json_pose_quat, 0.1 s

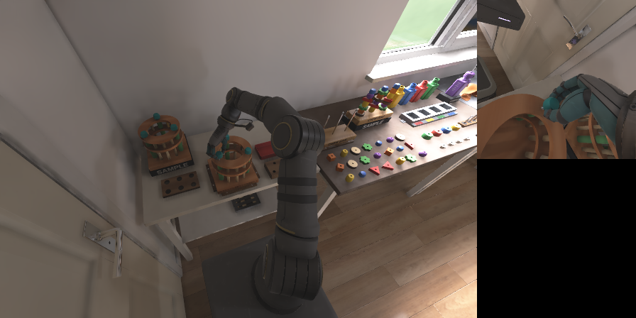R 502 35 186, 0 0 -100, -35 94 0, 20, tips 13 22 104, 20 55 105, 5 54 104. Base. Camera 13 132 742, 61 -22 -76, -34 -94 0
{"arm": {"position": [0.502, 0.035, 0.186], "rotation": [0.002, -0.175, 0.984, -0.001], "gripper": 0.020, "thumb": [0.013, 0.022, 0.104], "index": [0.020, 0.055, 0.105], "middle": [0.005, 0.054, 0.104]}, "base": [0.000, 0.000, 0.000]}

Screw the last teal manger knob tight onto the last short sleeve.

{"arm": {"position": [0.503, 0.036, 0.185], "gripper": 0.005, "thumb": [0.015, 0.033, 0.101], "index": [0.019, 0.047, 0.103], "middle": [0.005, 0.051, 0.103]}}
